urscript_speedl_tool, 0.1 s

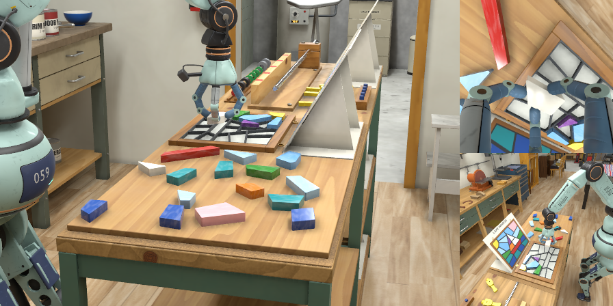R -28 442 1684, -1 100 -1, 12 1 99, 36, tips 0 -24 131, 27 12 133, -23 10 131. Base. Camera 519, 0 30 95, 100 0 0

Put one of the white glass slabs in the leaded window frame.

speedl(in_tool([-0.041, 0.203, 0.054, 0.01, 0.01, 0.11]), a=5)
rq_move(217)
set_thumb([0.000, 0.000, 0.000])
set_index([0.001, 0.010, 0.000])
set_middle([0.000, 0.000, 0.000])
set_base([0.000, 0.000, 0.00])
